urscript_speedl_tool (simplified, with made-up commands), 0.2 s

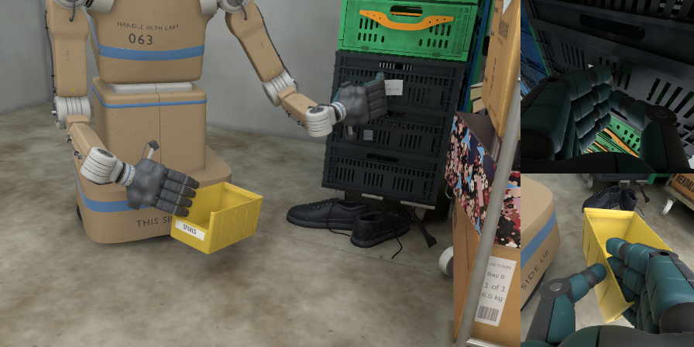R -186 593 1273, 76 49 43, 58 -22 -78, 0, tips 0 -14 179, 43 9 183, 14 9 183, -14 9 183, -43 8 183. L 393 310 1541, 76 -27 60, -60 8 80, 0, tips 0 15 177, 43 -5 182, 14 -5 182, -14 -5 182, -43 -5 182. Camera 828, 2 37 93, 100 -5 0

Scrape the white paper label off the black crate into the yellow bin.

right: speedl(in_tool([0.000, 0.000, 0.000, 0.00, 0.00, 0.00]), a=5)
right: rq_move(255)
right: set_thumb([0.000, 0.000, 0.000])
right: set_index([0.000, 0.000, 0.000])
right: set_middle([0.000, 0.000, 0.000])
right: set_ring([0.000, 0.000, 0.000])
right: set_little([0.000, 0.000, 0.000])
left: speedl(in_tool([0.000, 0.000, 0.000, 0.00, 0.00, 0.00]), a=5)
left: rq_move(255)
left: set_thumb([0.000, 0.010, 0.011])
left: set_index([0.000, 0.000, 0.000])
left: set_middle([0.000, 0.005, 0.001])
left: set_ring([0.000, 0.006, 0.001])
left: set_little([0.000, 0.000, 0.000])
